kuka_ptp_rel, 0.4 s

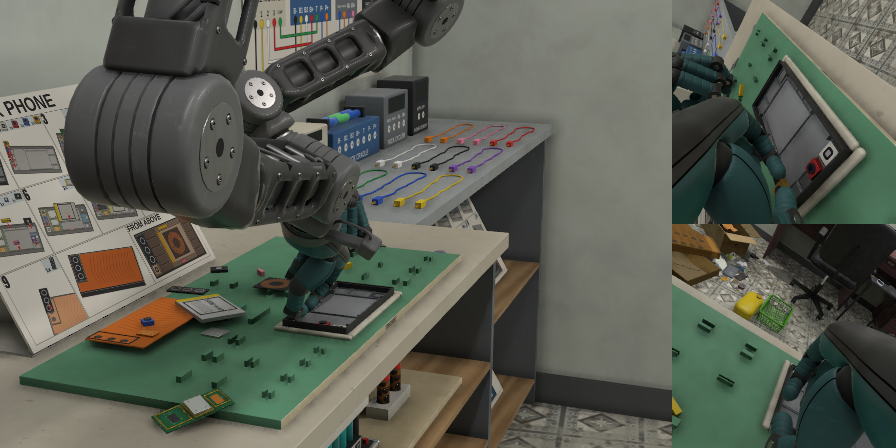R joints 23 48 -77 114 67 -91 -113, 166 -189 55, 0 -6 -100, -100 3 0, 5, tips 18 32 107, 18 62 108, 6 43 74, -10 40 66. L joints 1 36 -85 115 -20 -42 -1, 141 -30 27, 41 1 -91, 1 100 1, 3, tips 18 -33 106, 18 -59 108, 6 -44 67, -10 -41 60. Torso joints 533. Base. Camera -336 1023 419, 37 -90 -24, -93 -38 -1

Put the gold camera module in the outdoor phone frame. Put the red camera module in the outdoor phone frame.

R: GRIP(5.4)
L: PTP_REL {A1 2.63, A2 -0.18, A3 -0.78, A4 0.23, A5 6.68, A6 -1.20, A7 -1.88}
L: GRIP(0.1)
